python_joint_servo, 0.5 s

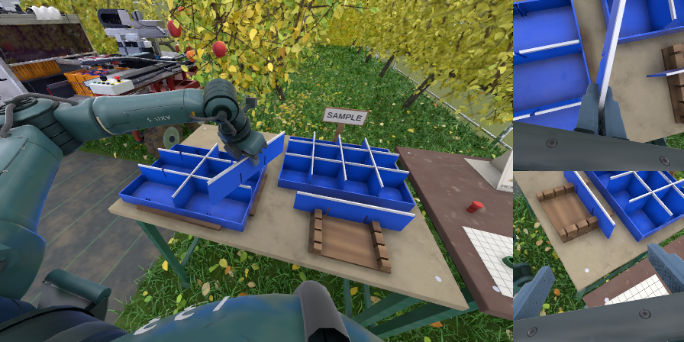R joints -12 57 56 114 -73 100 -61, 337 -418 245, 50 58 -65, 87 -37 33, 110. L joints 94 47 -87 113 -102 76 44, 495 137 175, 39 -18 -90, -41 -91 0, 4. Torso joints 346. Base. Camera 110 23 482, 73 20 -65, 27 -96 0
right.servo_j([-0.214, 0.989, 0.982, 1.993, -1.266, 1.753, -1.056])
right.gripper.move(0.110)
left.servo_j([1.644, 0.814, -1.519, 1.969, -1.779, 1.321, 0.760])
left.gripper.move(0.004)
torso.move(0.346)
base.move(0.000, 0.000, 0.000)

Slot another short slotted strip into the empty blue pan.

right.servo_j([-0.213, 0.991, 0.982, 1.993, -1.266, 1.753, -1.055])
left.servo_j([1.618, 0.937, -1.527, 1.883, -1.861, 1.359, 0.899])
left.gripper.move(0.000)
